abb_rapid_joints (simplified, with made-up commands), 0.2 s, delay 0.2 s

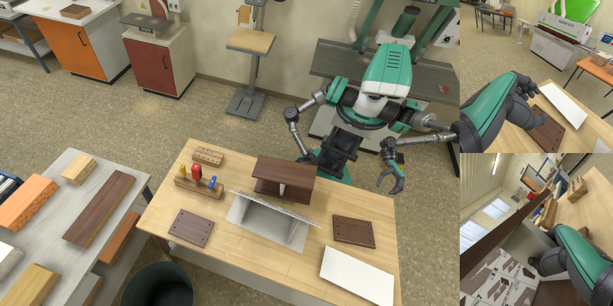R joints 67 39 -71 90 152 75 5, 725 -233 126, 99 16 0, 16 -99 -1, 9, tips 18 36 123, 20 61 125, 5 59 125, -12 57 121, -27 55 108. L joints 146 41 -124 115 -127 85 -13, 624 194 275, 80 -14 -58, -24 -97 -9, 42, tips 15 -18 124, 21 -75 126, 3 -75 125, -13 -76 122, -28 -78 109. Torso joints 176. Base. Camera 1454 -170 1209, -53 -30 -80, -52 85 3
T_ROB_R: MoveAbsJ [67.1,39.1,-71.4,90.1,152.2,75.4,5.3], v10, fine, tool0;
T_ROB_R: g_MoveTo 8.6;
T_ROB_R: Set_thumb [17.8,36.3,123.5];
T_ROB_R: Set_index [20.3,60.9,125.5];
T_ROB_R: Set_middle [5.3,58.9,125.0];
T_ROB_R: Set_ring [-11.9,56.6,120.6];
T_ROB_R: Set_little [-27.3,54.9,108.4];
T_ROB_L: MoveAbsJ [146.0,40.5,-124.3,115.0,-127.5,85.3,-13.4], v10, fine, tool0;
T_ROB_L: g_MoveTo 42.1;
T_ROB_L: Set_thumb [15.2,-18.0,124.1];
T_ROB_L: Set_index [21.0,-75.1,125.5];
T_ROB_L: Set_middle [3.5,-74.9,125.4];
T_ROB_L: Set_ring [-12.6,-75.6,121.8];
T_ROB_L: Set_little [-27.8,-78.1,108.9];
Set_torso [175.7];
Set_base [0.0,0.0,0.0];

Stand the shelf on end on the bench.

T_ROB_R: MoveAbsJ [67.1,39.4,-71.2,91.0,152.2,75.9,5.1], v40, fine, tool0;
T_ROB_R: g_MoveTo 0.0;
T_ROB_R: Set_thumb [22.7,83.5,91.7];
T_ROB_R: Set_index [19.4,30.1,110.1];
T_ROB_R: Set_middle [5.3,42.9,117.0];
T_ROB_R: Set_ring [-11.5,52.5,118.6];
T_ROB_R: Set_little [-27.0,54.6,108.3];
T_ROB_L: MoveAbsJ [146.1,40.7,-124.3,115.3,-127.5,85.4,-13.3], v10, fine, tool0;
T_ROB_L: g_MoveTo 42.5;
T_ROB_L: Set_thumb [15.3,-17.3,124.3];
T_ROB_L: Set_index [20.9,-75.5,125.5];
T_ROB_L: Set_middle [3.9,-75.7,125.7];
T_ROB_L: Set_ring [-12.6,-74.9,121.5];
T_ROB_L: Set_little [-27.9,-77.5,109.4];
Set_base [0.0,0.1,0.0];
